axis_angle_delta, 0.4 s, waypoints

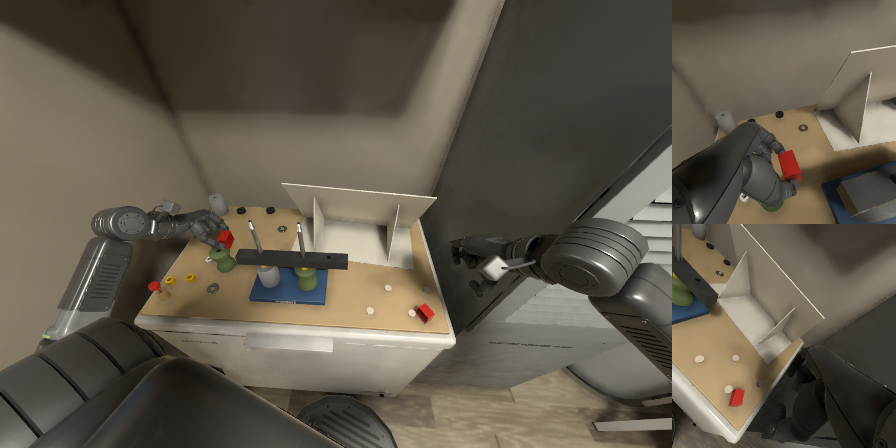R 416 -107 1074, 0 0 -100, 84 55 0, 26, tips 16 18 107, 17 75 108, 6 43 74, -10 40 66, -21 39 60. L 332 497 1010, 21 -45 -87, -91 -41 -1, 19, tips 15 -23 124, 16 -69 125, 6 -45 63, -10 -43 56, -22 -41 51. Base. Head 23 44. Camera 66 34 1482, 66 29 -70, 40 -92 0

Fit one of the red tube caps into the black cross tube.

right position: 0.0 0.0 0.0; gripper: 2.6; thumb: 0.0 0.0 0.0; index: 0.0 0.0 0.0; middle: 0.0 0.0 0.0; ring: 0.0 0.0 0.0; little: 0.0 0.0 0.0
left position: -4.1 -5.3 0.2; rotation: -0.05 0.05 -1.00 4.2; gripper: 0.4; thumb: 0.1 -1.4 -0.3; index: 0.2 1.4 -0.3; middle: 0.0 0.1 0.0; ring: 0.0 0.0 0.0; little: 0.1 0.1 0.1
base: 0.0 0.0 0.0
